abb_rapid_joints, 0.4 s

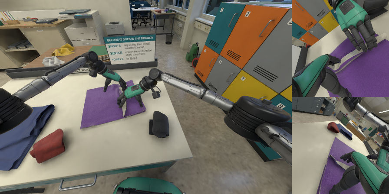R joints 79 13 -78 72 106 -59 -57, 494 131 811, -5 18 -98, -22 96 18, 96, tips 15 -12 123, 21 105 124, 4 107 125, -13 107 121, -28 105 102. L joints 80 46 -67 69 94 -74 -50, 607 256 819, -7 17 -98, -36 91 19, 96, tips 15 12 123, 21 -106 124, 5 -106 125, -13 -107 122, -28 -105 102. Torso joints 188. Base. Head 6 36. Camera 172 9 1233, 68 8 -73, 10 -100 -2
T_ROB_R: MoveAbsJ [79.3,13.1,-77.8,72.0,106.2,-59.5,-57.4], vmax, fine, tool0;
T_ROB_R: g_MoveTo 96.0;
T_ROB_R: Set_thumb [14.8,-12.2,123.0];
T_ROB_R: Set_index [21.1,104.9,124.5];
T_ROB_R: Set_middle [4.4,106.9,125.0];
T_ROB_R: Set_ring [-12.9,106.7,121.3];
T_ROB_R: Set_little [-28.1,104.6,102.1];
T_ROB_L: MoveAbsJ [80.2,45.8,-67.5,69.3,93.9,-73.9,-50.4], vmax, fine, tool0;
T_ROB_L: g_MoveTo 96.0;
T_ROB_L: Set_thumb [14.9,12.0,122.9];
T_ROB_L: Set_index [20.8,-106.0,124.1];
T_ROB_L: Set_middle [4.5,-105.6,124.8];
T_ROB_L: Set_ring [-12.6,-106.7,121.8];
T_ROB_L: Set_little [-28.5,-104.6,102.0];
Set_torso [187.7];
Set_base [0.0,0.0,0.0];
Set_head [5.7,35.5];

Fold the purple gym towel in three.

T_ROB_R: Set_thumb [14.4,-12.2,123.0];
T_ROB_R: Set_index [21.1,106.2,124.3];
T_ROB_R: Set_middle [4.4,107.2,125.0];
T_ROB_R: Set_ring [-12.8,106.9,121.3];
T_ROB_R: Set_little [-28.1,103.9,102.4];
T_ROB_L: MoveAbsJ [79.1,48.8,-66.4,70.3,94.9,-74.6,-52.5], vmax, fine, tool0;
T_ROB_L: Set_thumb [15.0,12.5,122.5];
T_ROB_L: Set_index [20.9,-106.1,124.3];
T_ROB_L: Set_middle [4.5,-105.8,124.7];
T_ROB_L: Set_little [-28.0,-104.4,102.4];
Set_base [0.1,0.0,0.0];
Set_head [5.5,35.6];
